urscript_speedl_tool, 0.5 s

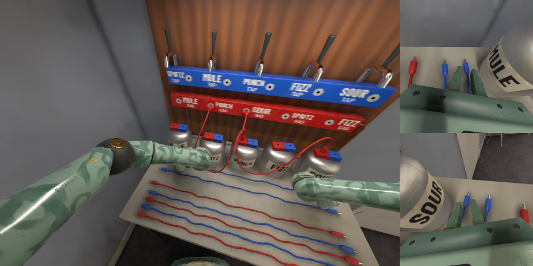R 516 562 221, 78 61 12, 15 0 -99, 20. L -135 561 397, -66 61 44, 54 -1 84, 20. Base. Camera 613, 0 69 72, 100 0 0

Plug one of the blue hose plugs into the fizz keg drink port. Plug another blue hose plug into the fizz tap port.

speedl(in_tool([-0.022, -0.056, -0.028, 0.09, 0.00, -0.05]), a=5) # right
rq_move(208) # right
speedl(in_tool([0.026, -0.048, 0.031, 0.08, 0.00, -0.07]), a=5) # left
rq_move(208) # left
set_base([0.002, -0.006, -0.099])
